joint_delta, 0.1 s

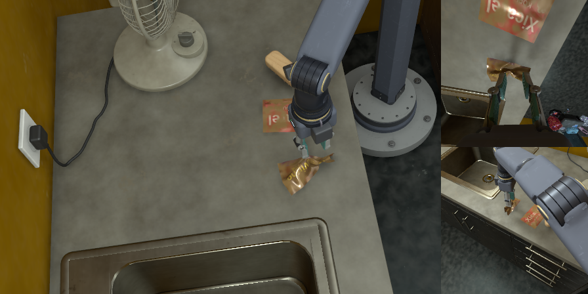R joints -30 59 -25 52 23 72 128, 652 197 69, 0 0 -100, -88 48 0, 31. Camera 1110 552 1171, -28 -39 -88, -63 76 -14

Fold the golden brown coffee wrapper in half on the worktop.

R527518535457471514339540
